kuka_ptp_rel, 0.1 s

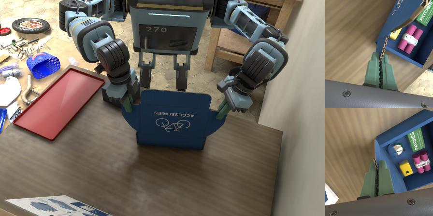R joints 134 20 -97 60 -69 87 -31, 638 -123 194, 5 19 -98, -95 33 2, 2. L joints 120 26 -69 59 95 -96 -41, 651 173 196, 5 -33 -94, -97 -23 3, 2. Torso joints 399. Base. Camera 1291 -36 906, -68 2 -73, -2 100 5

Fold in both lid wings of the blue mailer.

R: PTP_REL {A1 1.10, A2 0.34, A3 -1.64, A4 2.36, A5 0.05, A6 -1.50, A7 8.48}
R: GRIP(3.1)
L: PTP_REL {A1 -0.30, A2 1.49, A3 -0.30, A4 4.37, A5 -1.59, A6 1.49, A7 9.32}
L: GRIP(2.7)
